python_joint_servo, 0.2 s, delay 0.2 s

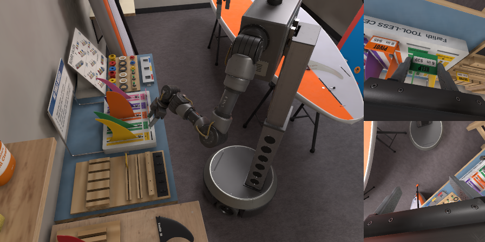R joints 139 18 -89 135 -63 43 -143, 303 -97 507, 0 0 -100, 0 100 0, 110. L joints 1 31 -16 114 -7 -87 67, 478 389 84, 44 34 -83, -60 80 0, 59. Torso joints 924. Base. Camera -126 1166 1105, 32 -60 -73, -89 -46 -1
right.servo_j([2.433, 0.322, -1.559, 2.350, -1.099, 0.756, -2.487])
right.gripper.move(0.110)
left.servo_j([0.011, 0.533, -0.276, 1.982, -0.119, -1.510, 1.166])
left.gripper.move(0.059)
torso.move(0.924)
base.move(0.000, 0.000, 0.000)

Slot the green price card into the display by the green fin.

right.servo_j([2.433, 0.325, -1.559, 2.353, -1.099, 0.756, -2.487])
left.servo_j([0.083, 0.554, -0.402, 1.924, -0.099, -1.502, 1.245])
left.gripper.move(0.056)
